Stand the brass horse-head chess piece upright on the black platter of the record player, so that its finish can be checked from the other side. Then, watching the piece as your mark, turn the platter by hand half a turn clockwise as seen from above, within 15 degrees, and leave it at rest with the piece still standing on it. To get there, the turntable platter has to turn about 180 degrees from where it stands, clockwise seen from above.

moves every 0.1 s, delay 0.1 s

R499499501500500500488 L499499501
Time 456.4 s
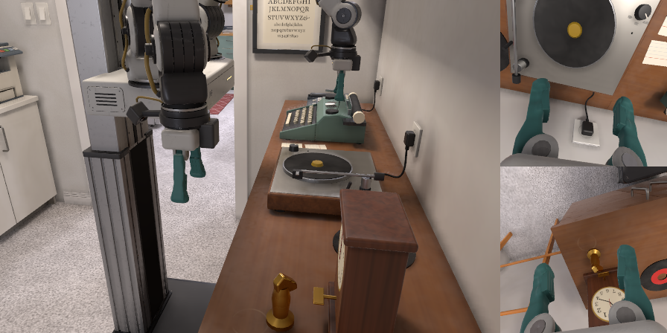C524 R478566378500600500517500598072e463455429 L561560505500600500517500598072e504461531

R500499501500501500500 L499499504
R500499501500503499500 L498499509
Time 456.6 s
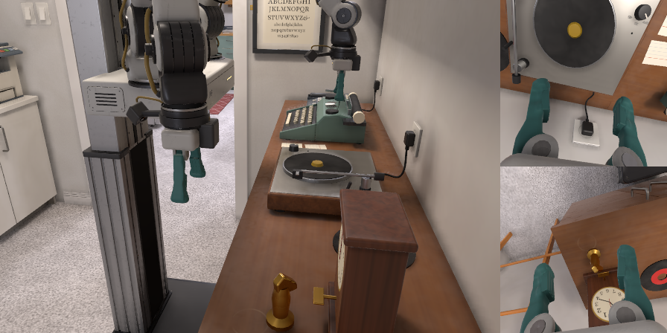C524 R478566378500600500518500598070e463456429 L561560505500600500517500598072e504460531

R502500500499507498500 L497499517
R503501499499511497500 L495499526
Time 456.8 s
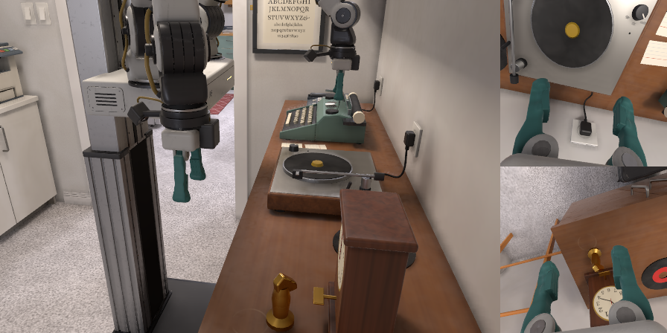C524 R479566378501600500522500598060e463456429 L561560508500600500517500598072e504460532

R504502499500515497500 L494500537
R505502498500518496500 L492500545
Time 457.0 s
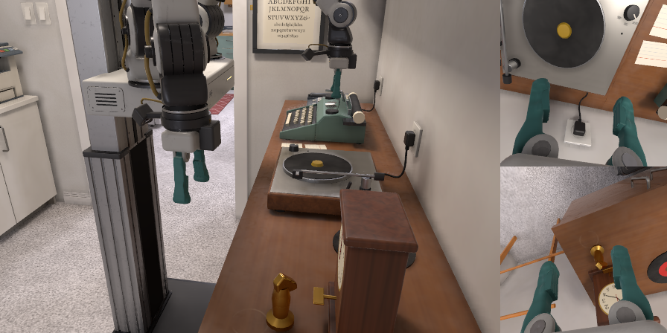C524 R480566377503600500532499595060e463456428 L560560515500600500517500598072e502458535

R506502497501519496500 L492499549
R506502498501519496500 L491499550
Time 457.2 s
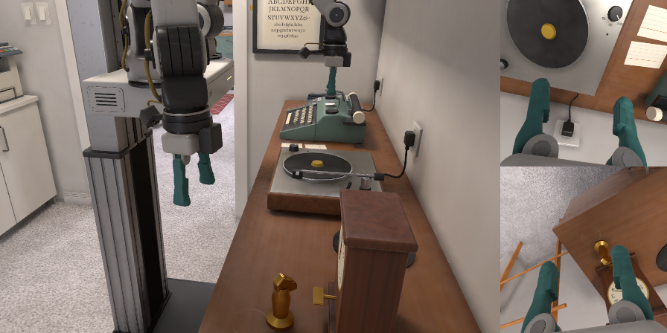C524 R481567377506600500545498589060e464457427 L558560525500600500518500598072e501456539

R506503498501519495500 L492500546500500500500
R506503497502519495500 L493500540
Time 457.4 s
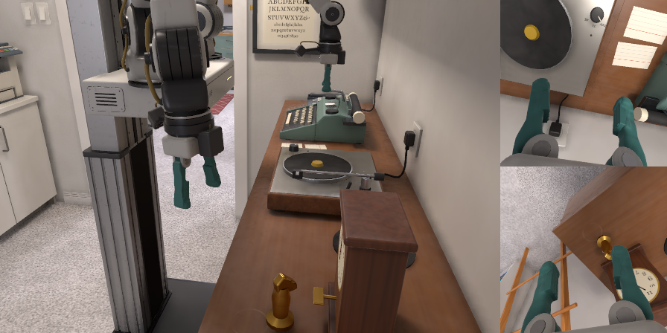C524 R483568376509600499557495582060e464457426 L557560535500600500518500598072e499455543

R506502497502518496500 L495499529
R506502497503519496500 L497499519
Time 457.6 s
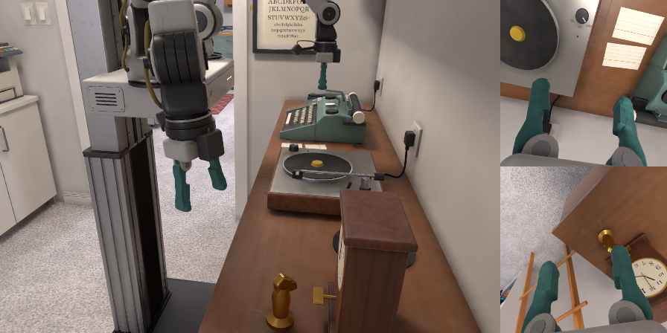C524 R484569375512599500567492573060e465458425 L556560541500600500518500598072e499454545

R506502497503519496500 L497500511
R506503497504519495500
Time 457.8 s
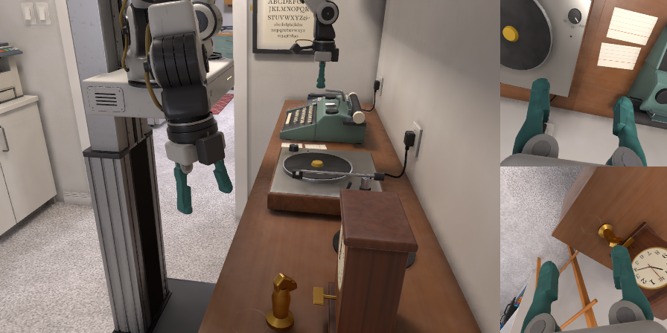C524 R486569374515599500577488563060e465459424 L556560544500600500518500598072e498454545

R506503498504518496500 L499499501
R506502498504518496500
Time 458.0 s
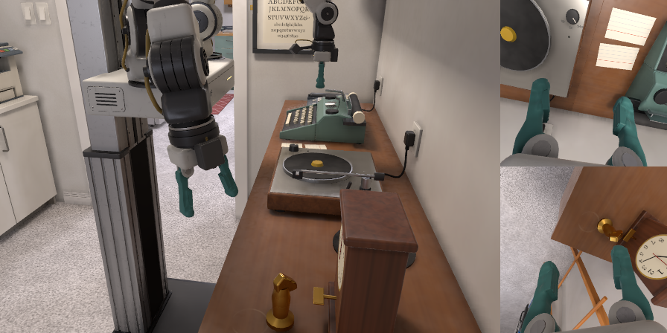C524 R487570374518598501584484551060e465460423 L555560544500600500518500598072e498454545

R506502498505518496500
R505502498505518496500
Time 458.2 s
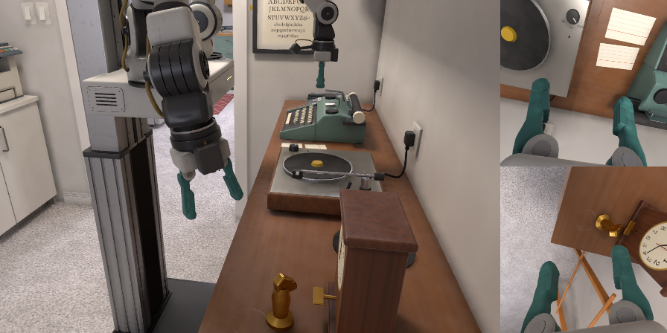C524 R489571373521598502590480539060e466461422 L555560544500600500518500598072e498454545

R505502497505519496500
R506502497506519497500
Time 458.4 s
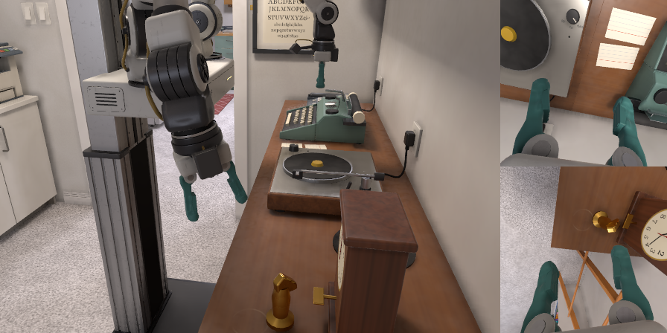C524 R490572372524597503594476525060e466462421 L556560544500600500518500598072e498454545

R506503498507518497500
R506503498507518497500
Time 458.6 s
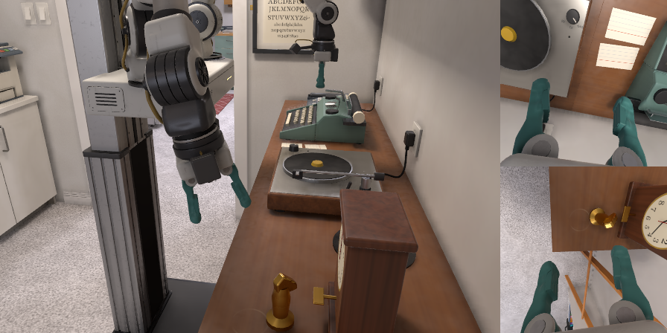C524 R491572372526596505596474511060e467463419 L555560544500600500518500598072e498454545

R506502498507518497500
R506502498507517497500
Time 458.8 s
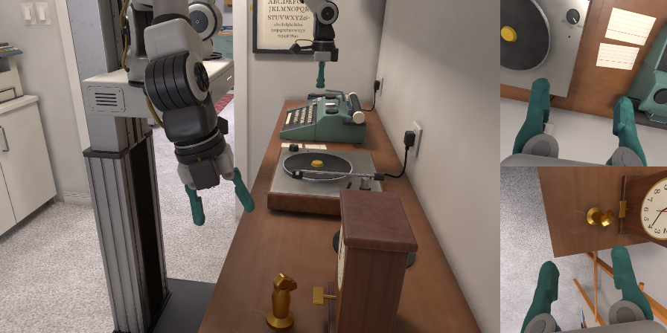C524 R493573371529596506596472497060e467464418 L556560544500600500518500598072e498454545

R506502498508517497500
R506502498508517498500
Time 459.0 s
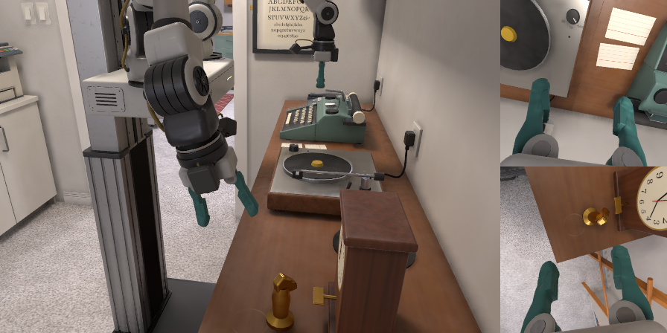C524 R494574370531595508594470484060e468465417 L555560544500600500518500598072e498454545

R506502498508518498500
R505502498509517498500
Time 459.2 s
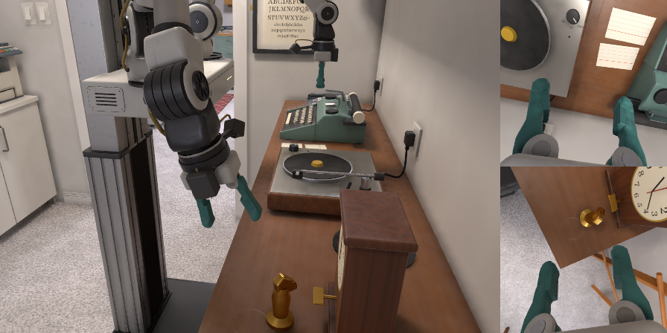C524 R496575369533594509591471470060e469467416 L555560544500600500518500598072e498454545

R505502498509517499500
R506502498509517499500
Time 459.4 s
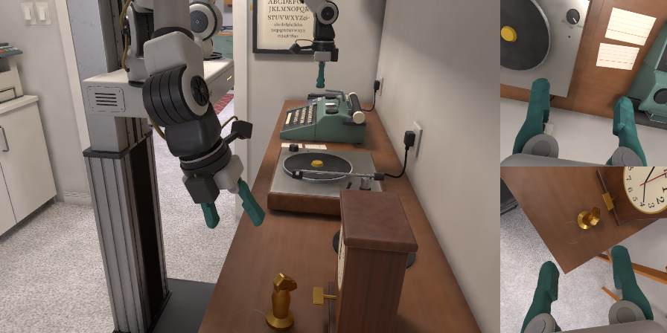C524 R497575369536593512586473457060e470468414 L555560544500600500518500598072e498454545

R506502498510517499500
R506502498510516499500
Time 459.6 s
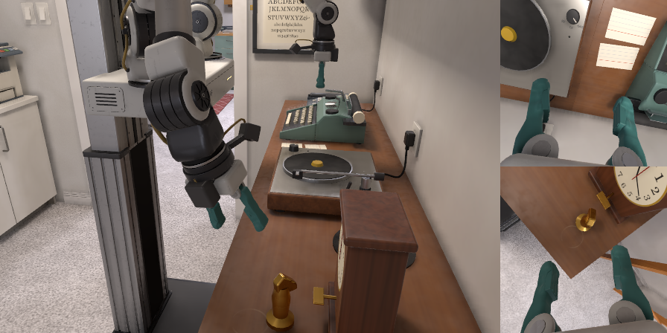C524 R499576368538592514579476444060e470470413 L555560544500600500518500598072e498454545

R506502498510516500500e500508493
R506502498511516500500e495508491
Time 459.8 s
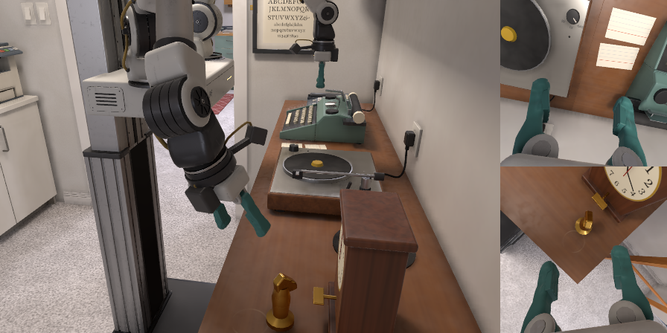C524 R500577367540590516572480434060e471472412 L556560544500600500518500598072e498454545

R505504499511516500500e491508490
R506506499511516501500e490510489
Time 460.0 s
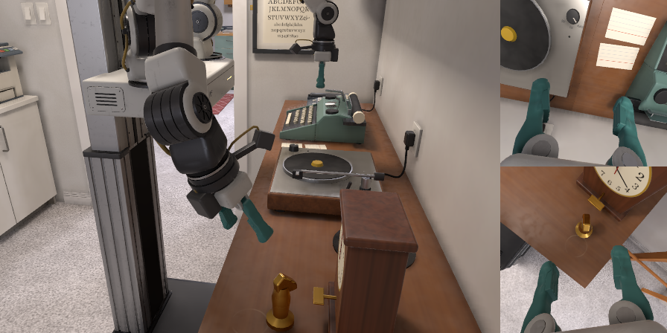C524 R501577367541589519564486424060e469473410 L556560544500600500518500598072e498454545

R507514499510515501500e494515487
R508524500509513501500
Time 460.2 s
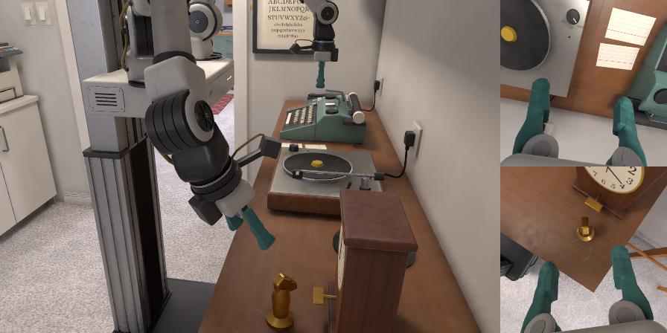C524 R503580366543588521555493417060e468476407 L555560544500600500518500598072e498454545

R508533502507509501500
R508536504504505500500
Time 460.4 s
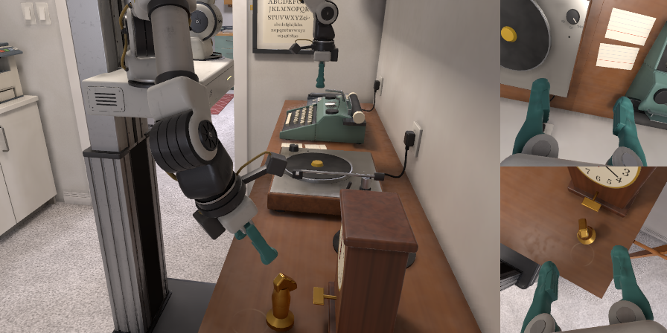C524 R505587367543587524549499413060e469482404 L556560544500600500518500598072e498454545

R506530504501503500500
R503521504
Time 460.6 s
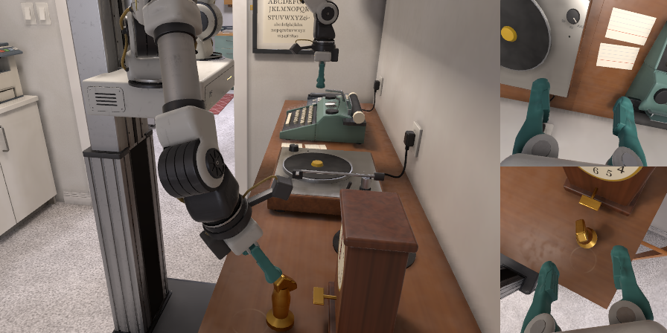C524 R506594367544587524547501412060e470487402 L556560543500600500518500598072e498454545

R501511503
hold
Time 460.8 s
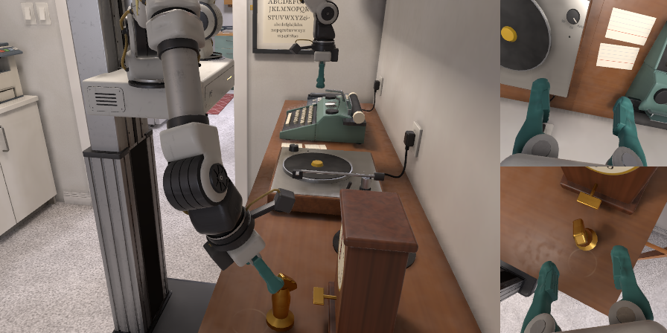C524 R507597368544587524547500412060e470489401 L555560544500600500518500598072e498454545

hold
hold
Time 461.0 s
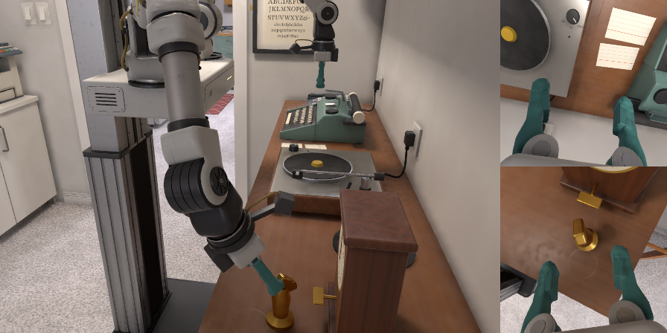C524 R507597368544587523547500412060e470489401 L555560544500600500518500598072e498454545

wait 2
R499498501 L498499502
L498499503
hold
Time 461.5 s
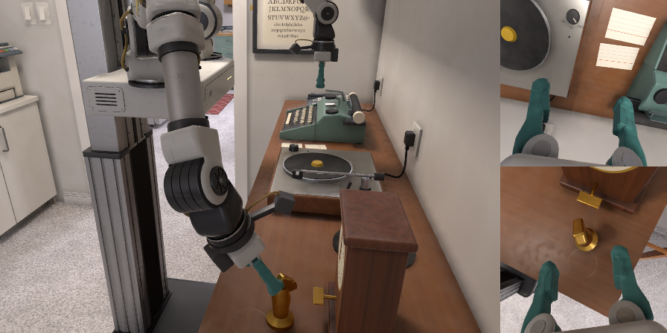C524 R507597368544587523547500412060e470489401 L555560544500600500518500598072e498454546

hold
R499499502
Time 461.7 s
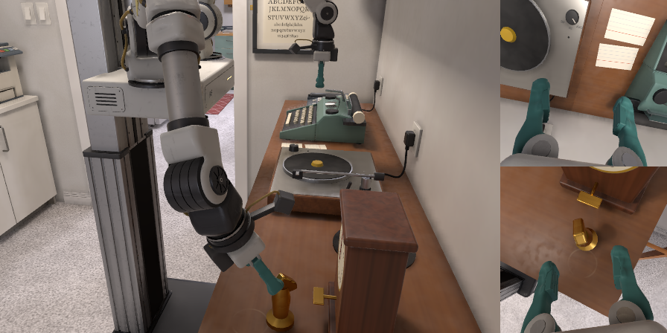C524 R507597368544587523547500412060e470489401 L555560544500600500518500598072e498454546

R500502503
R503507504
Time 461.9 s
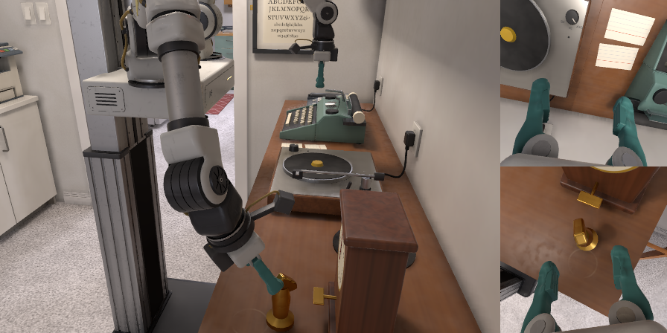C524 R507598368544587523547500412060e470489401 L555560544500600500518500598072e498454546

R506512505
R507516507
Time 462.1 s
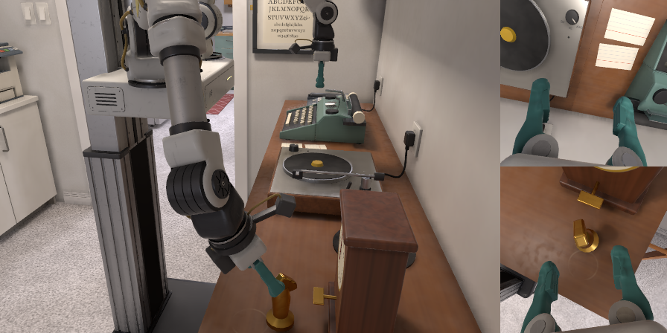C524 R508600369544587523547500412060e471491400 L555560544500600500518500598072e498454546

R508517507
R508516506
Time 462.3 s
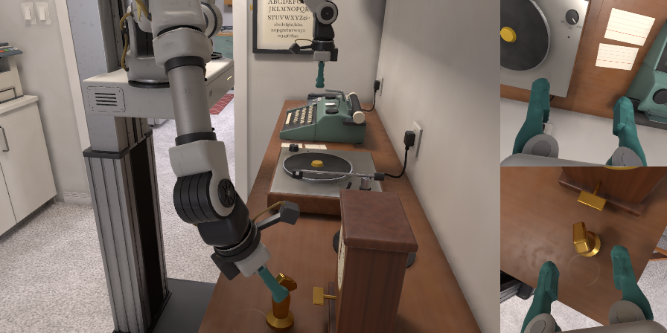C524 R510604370544587524547500412060e472494400 L555560544500600500518500598072e498454546

R507515506
R507515506
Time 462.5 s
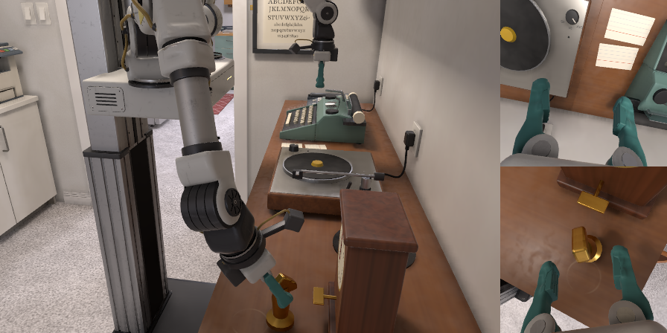C524 R512608371544587523547500412060e473497399 L555560544500600500518500598072e498454546

R507515506
R507514505
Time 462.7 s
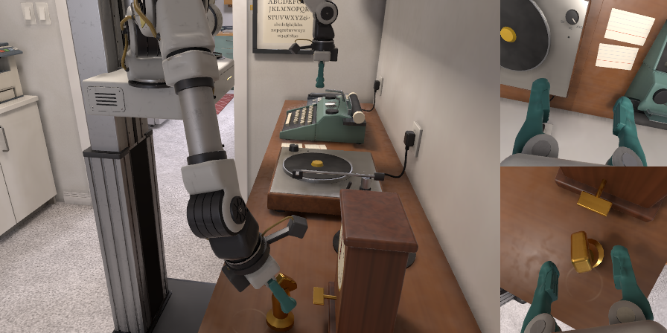C524 R513611372544587524547500412060e474500399 L555560544500600500518500598072e498454546

R506511504
R505509504
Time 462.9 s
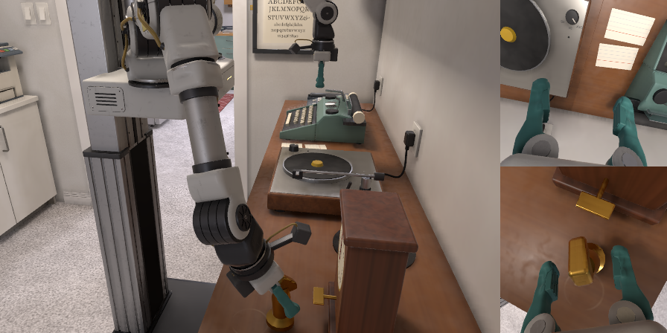C524 R515614373544587524547500412060e475502398 L555560544500600500518500598072e498454546

hold
hold
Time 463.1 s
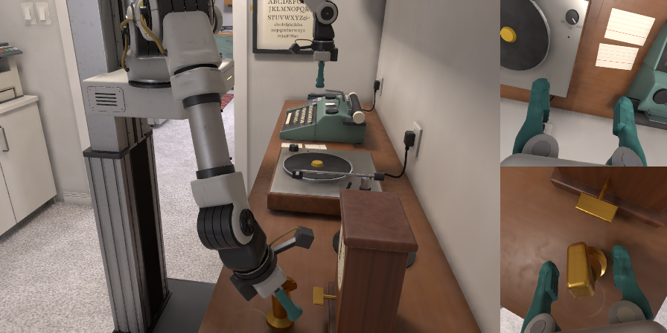C524 R516616373544587523547500412060e475503398 L555560544500600500518500598072e498454546

R499499501
R499499501500500500460
R500499501500500500460
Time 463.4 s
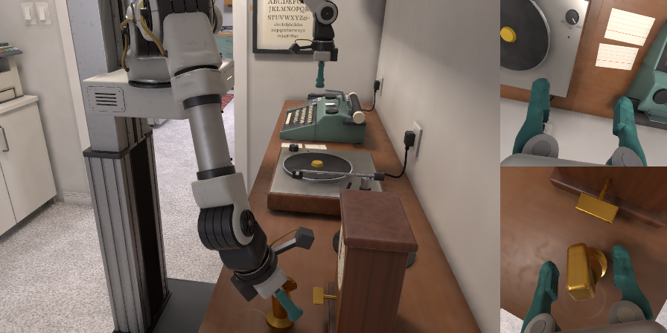C524 R516616373544587523547500412060e475504398 L555560544500600500518500598072e498454546

R500499501500500500460
R499499501500500499460
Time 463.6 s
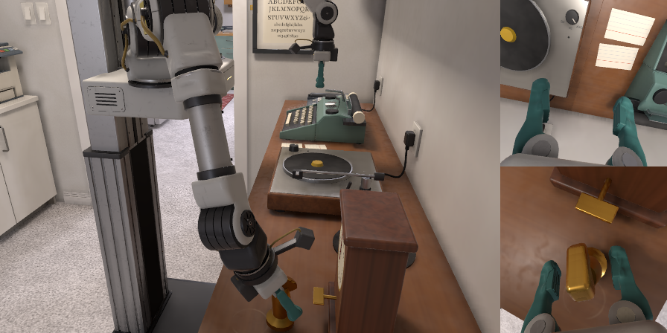C524 R516616373544587523547500412034e475504398 L555560544500600500518500598072e498454546

R499498501500500499467
hold
